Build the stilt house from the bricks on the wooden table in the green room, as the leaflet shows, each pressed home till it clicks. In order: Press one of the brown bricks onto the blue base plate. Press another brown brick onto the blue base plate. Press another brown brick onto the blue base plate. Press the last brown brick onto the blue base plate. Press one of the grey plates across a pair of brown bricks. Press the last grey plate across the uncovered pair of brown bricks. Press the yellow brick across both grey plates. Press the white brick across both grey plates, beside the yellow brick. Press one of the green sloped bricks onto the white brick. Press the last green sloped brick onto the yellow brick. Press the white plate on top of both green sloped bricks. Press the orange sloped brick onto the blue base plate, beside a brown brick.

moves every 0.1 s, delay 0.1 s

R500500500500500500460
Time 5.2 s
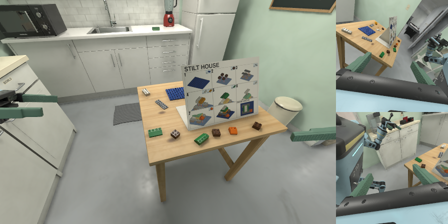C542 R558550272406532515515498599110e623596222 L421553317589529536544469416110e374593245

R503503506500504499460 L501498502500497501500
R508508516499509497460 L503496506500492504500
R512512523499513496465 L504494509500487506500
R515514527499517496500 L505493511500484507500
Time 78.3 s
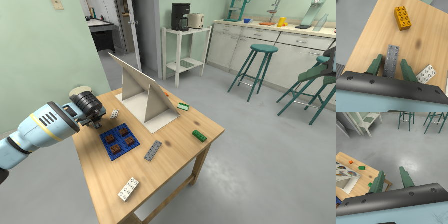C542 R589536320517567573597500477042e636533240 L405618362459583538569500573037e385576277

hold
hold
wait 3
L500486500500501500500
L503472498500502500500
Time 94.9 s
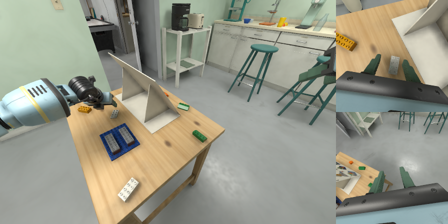C542 R589536320517566573597500477042e636533240 L419606381499582558600500501074e380553281

L453494507501510499500
L452494507501510500500
L452496508501510500500
L454499507501510500500
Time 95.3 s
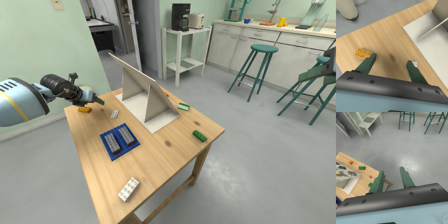C542 R589536320517567573597500477042e637533240 L398604384508581558599500487084e376553277

L464506506501508500500
L474512504501506501500
L487510502500504501500
hold
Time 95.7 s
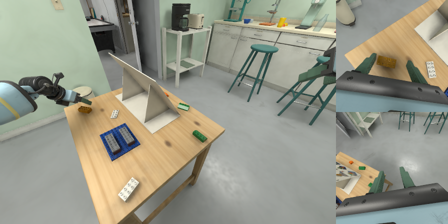C542 R589536320517567573597500477042e637533240 L383607386514581557597500476084e378555278

hold
hold
hold
hold
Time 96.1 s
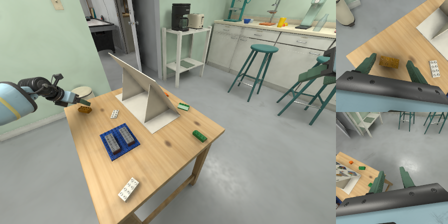C542 R589536320517567573597500477042e636533240 L383607386514581557597500476084e378555278

hold
L499512501
L497524502500501500500
L498524501
L499516501
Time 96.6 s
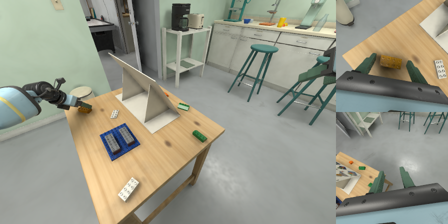C542 R589536320517567573597500477042e636533240 L383613387515581557597500475084e379557279

L500508500
hold
hold
L500501500500500500469
hold
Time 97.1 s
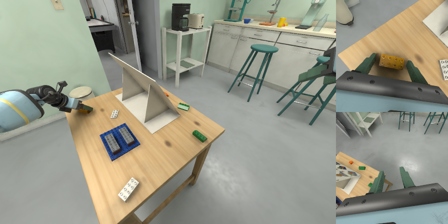C542 R589536320517567573597500477042e636533240 L383617387515581557597500475084e380559279

L500500500
hold
hold
hold
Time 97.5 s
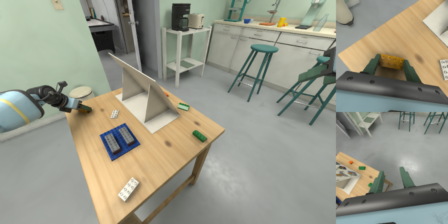C542 R589536320517567573597500477042e636533240 L383617387515581557597500475062e380560279

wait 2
L500484499500496500500
L502468498500493500500
L511464490500490500500
L522468482499487500500
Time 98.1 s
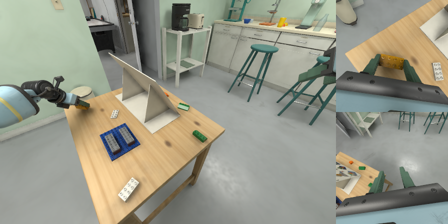C542 R589536320517567573597500477042e636533240 L385606385509581558599500484062e376554276

L531477475499486500500
L537487471499485500500e488488488
L539496469499485500500e492491491
L540499469500485500500e497497496
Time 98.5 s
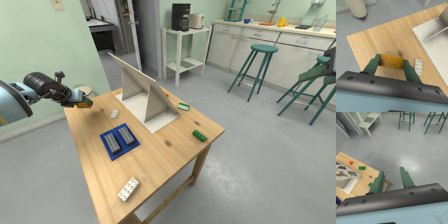C542 R589535320517567573597500477042e636533240 L399599373496581559600501506062e370549270

L540501468500485500500
L541502468499485499500
L541501468499485499500
L541500468499485500500
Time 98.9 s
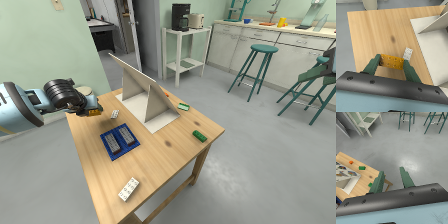C542 R589536320517567573597500477042e637533240 L417599359484581557596500528062e371550272

L541501468499485500500
L541502468499486500500e521502522
L540503468499486500500
L539505469499485501500
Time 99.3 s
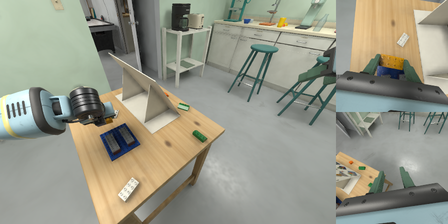C542 R589536320517567573597500477042e637533240 L432599346473581553589500546062e378551278

L532512474500487500500
L523518482500491500500
L511514490499495500500
hold
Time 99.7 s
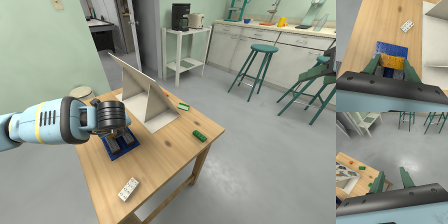C542 R589536320517567573597500477042e636533240 L445604336465581547580500560062e389556287

hold
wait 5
L501500500
hold
hold
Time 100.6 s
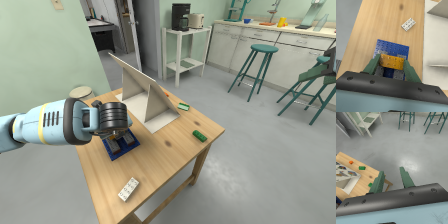C542 R589536320517567573597500477042e636533240 L445605336465581547580500560062e390556287

hold
L500503500
L500505501501500500500
L501505501
L501504500
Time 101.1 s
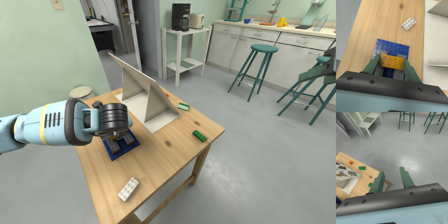C542 R589536320517567573597500477042e636533240 L445606336465581547580500560062e390557287

L500504500
L500504500
L500507500
L500511499
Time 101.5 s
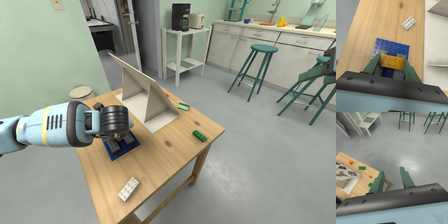C542 R589535320517566573597500477042e636533240 L445607336465580548580499560062e390558288

L499514499
L499518500
L499519500
L499519500
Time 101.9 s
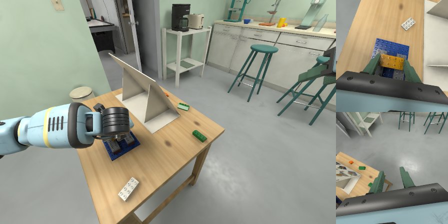C542 R589536320517566573597500477042e636533241 L445608337464579549579499561063e391559288

hold
hold
hold
L499509499
L500502499e497495499
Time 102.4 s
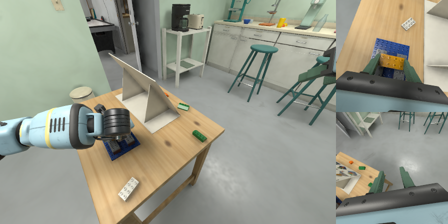C542 R589536320517566573597500477042e636533241 L445608337463579549579499561063e391559288

L500499499
L500496500
L499495500
hold
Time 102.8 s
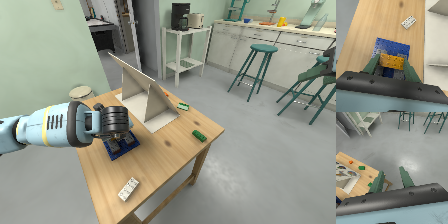C542 R589536320517566573597500477042e636533240 L445607336465581547580499560063e390557288

hold
hold
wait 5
L501500500501501501500
L501500500503501502500
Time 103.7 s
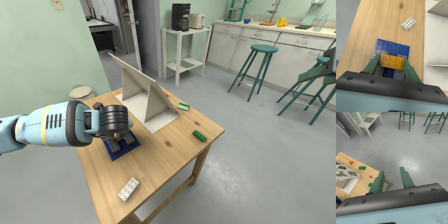C542 R589536320517567573597500477042e637533240 L445607336465580548580500560063e390557288

L501501500
L501502500
L500503500
L500505500
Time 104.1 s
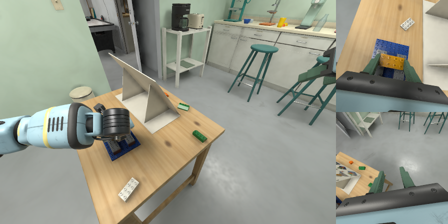C542 R589536320517567573597500477042e636533240 L445607336464579550580499560063e391557288

L499507500
L500509500
L500511499
L500513500
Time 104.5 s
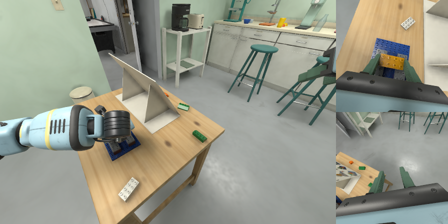C542 R589536320517566573597500477042e636533241 L445609337463578551580499560063e391559288

L500513500
hold
L499514499
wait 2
L500508499
L500503499498500499511
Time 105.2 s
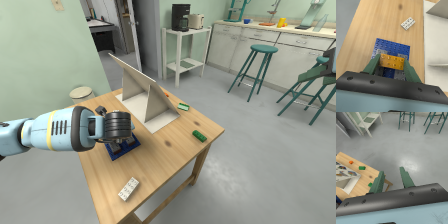C542 R589536320517566573597500477042e636533241 L445609337463577551580499560063e391559288

L500501499
hold
hold
hold
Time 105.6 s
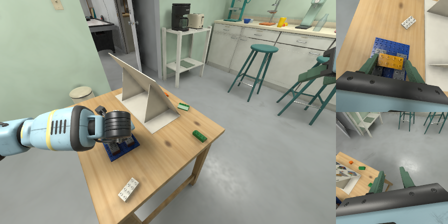C542 R589536320517567573597500477042e636533240 L445609336463578550580500560074e391559288

hold
R495488499500499500500 L500484501500502500500
R486478497499496500500 L499466501501504500500
R471489492498493500500 L496455500502508501500e488476496
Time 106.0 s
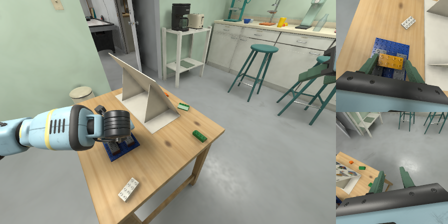C542 R588534320517566573597500478042e636532241 L445607336464579550581500559074e390558287

R458508489498490501540 L493451500503512502500e484474492
R453519488498488501540 L491448500503513502500e480474488
R453523488498487500536 L489448499503513502500e480475485
R454525488498487500500 L487448499503513501500e478477481
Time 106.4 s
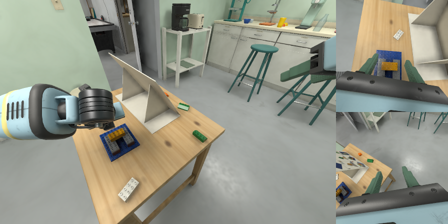C542 R572534316506569572600500492062e632530247 L443585336471576558589499546074e384547284

R454526487497487500500 L486449499503513501500e478480479
R455526487497488500500 L486450499504513501500e480481478
R455526488498488500500 L486450499504513501500
R455526488498488500500 L486450499504513501500
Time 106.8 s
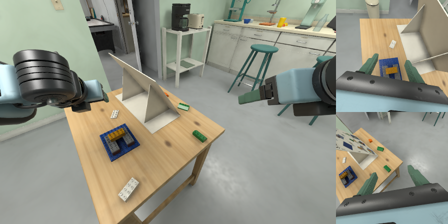C542 R552546310493571570599499511084e627533256 L437563336482572567596499527074e374538275

R454527487497487500500 L486450499504513501500
R454526488497487500500e478506524 L488456499503511500500
R455526488498488500500 L490464499502509500500e492490486
R456525487498488499500 L494479499501505500500
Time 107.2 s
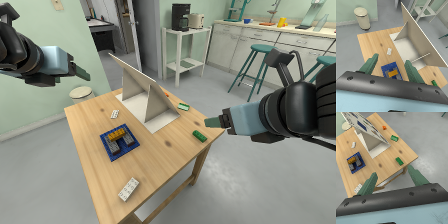C542 R530558304479574564595500532084e615536270 L430539335495568573600499507074e367531265

R455525486498487499500 L498493500501502500500
R455526487498487499500 L500501501
R456526487498488499500
R456526486498488499500
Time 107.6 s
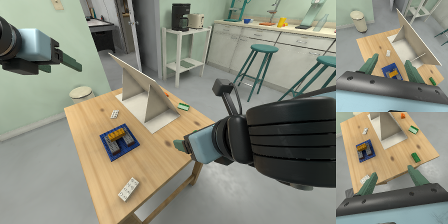C542 R510570298469576556587499549084e600542280 L429536335498567574600500503074e366531264

R456526486498488499500e464513516
R456526487498488499500e465512514
R456526487498487499500e464515511
R456526486498487499500e464516509
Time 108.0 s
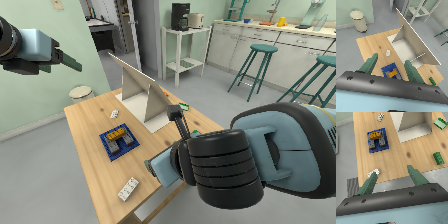C542 R490582292461579547577499564084e584548286 L429536335497567574600500504074e366531264

R457527486498488499500e465515507
R460531487498488499500e467517504
R465533489499488499500
R476535492499490499500
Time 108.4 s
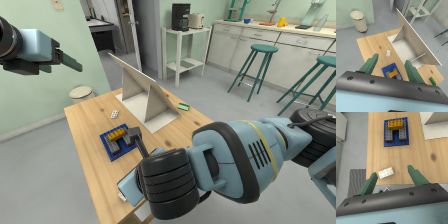C542 R472594286455581537563500577084e570556288 L429536335497567574600500504074e367531264

R488532495499492499500
R496520498
hold
R500500500500500500500
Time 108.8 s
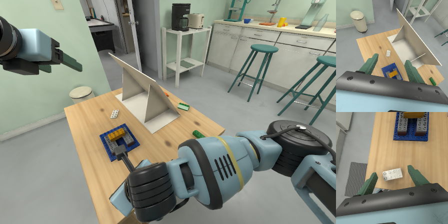C542 R467605285452582532556500583084e567561288 L429536335497567574600500504074e366531264

hold
hold
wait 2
R499513499500499500500
R498524497500498500500e500512497
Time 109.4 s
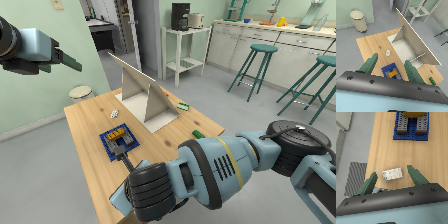C542 R467606285452582532556500583084e567562287 L429536335498567574600500504074e366531264

R499524497e500511497 L500500500
R499517499
R500509500
hold
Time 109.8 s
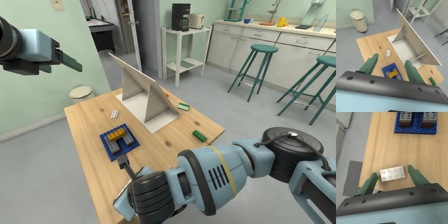C542 R466615284452582531554500584084e567567286 L429536335498567574600500504074e366531264

hold
R500500500500500500469
hold
hold
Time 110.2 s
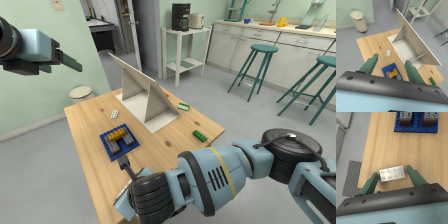C542 R466615284452582531554500584064e567567286 L429536335498567574600500504074e366531264

hold
hold
hold
R500486500500502500500
R501471503500504500500
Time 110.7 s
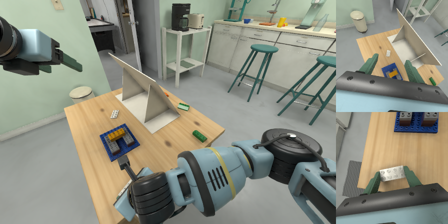C542 R466613284452582532555500583062e567566287 L429536335498567574600500504074e366531264

R502465513500509500500
R504467524500514500500e497480505
R506475535500516500500e498482504
R507484543500516500500e500489502
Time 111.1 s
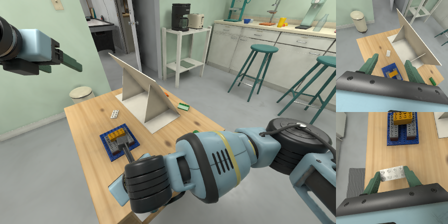C542 R468599294459582540569500572062e566558289 L429536335498567574600500504074e366531264

R508492547500517500500e499494501
R509498547500517500500
R509500546500517500500
R508500545500516500500
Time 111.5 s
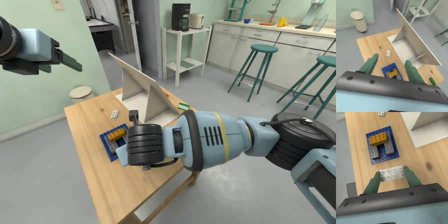C542 R472597314470582548585501552062e565556289 L429536335497567574600500504074e366531264

R507500540501514499500
R506500533501511499500
R503500518500506500500
R502500506
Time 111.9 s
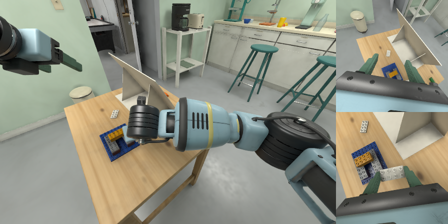C542 R474597328479582553593500537062e562556289 L429536335497567574600500504074e367531264

hold
hold
B501499501
B503497510
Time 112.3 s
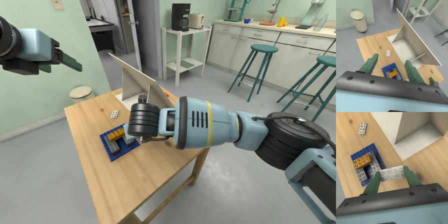C542 R474597328479582553593500537062e563556289 L429536335498567574600500504074e367531264

R500500500 B506493527
B510489545
B514486556
B515484560
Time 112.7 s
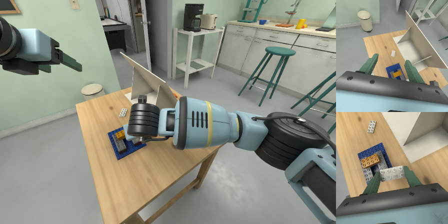C542 R474597328479582553593500537062e564556287 L429536335497567574600500504074e367531267

B514485556
B511488545
B507493528
B502498511
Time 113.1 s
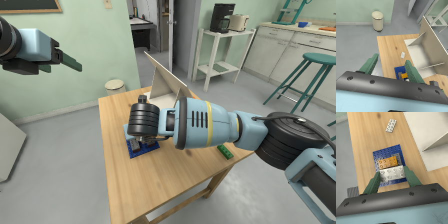C542 R474597328479582553593500537062e562556289 L429536335498567574600500504074e366531264

hold
hold
hold
hold
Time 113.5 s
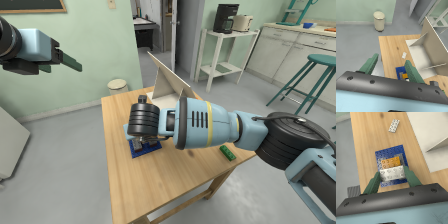C542 R474597328479582553593500537062e562556289 L429536335498567574600500504074e366531264

hold
hold
R500504499
R500508499
R501513499
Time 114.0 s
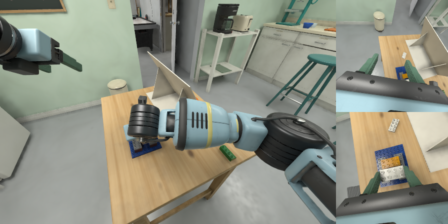C542 R474599328479582553593500537062e562557289 L429536335498567574600500504074e366531264

R501516500
R500511500
hold
hold
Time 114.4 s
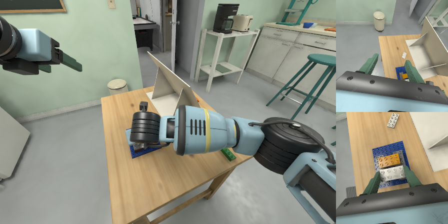C542 R474603328479582553593500537062e563559288 L429536335498567574600500504074e366531264

hold
hold
R500500500
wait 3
R498501502
R497502504501499500500
R497503504
R498503503500499500500
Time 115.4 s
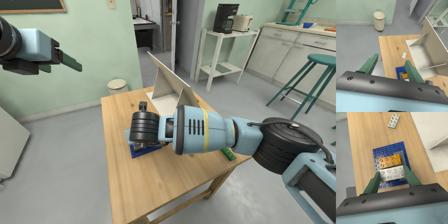C542 R473603329478582553592500538062e562559288 L429536335498567574600500504074e366531264

R499503501
R499503500
R499503500
R500503500
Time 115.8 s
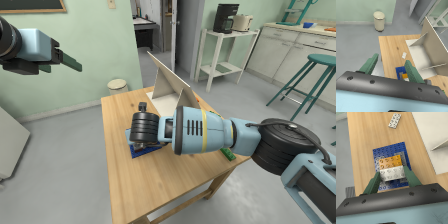C542 R473605330478582553592500539062e561560288 L429536335498567574600500504074e366531264

R500503500
R500504501
R500507500
R500511500
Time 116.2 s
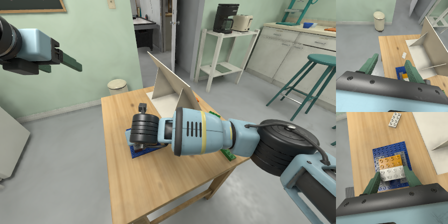C542 R473606330478582553592500539062e561561288 L429536335498567574600500504074e366531264

R500514500
R500514500
R500515500
R501516500
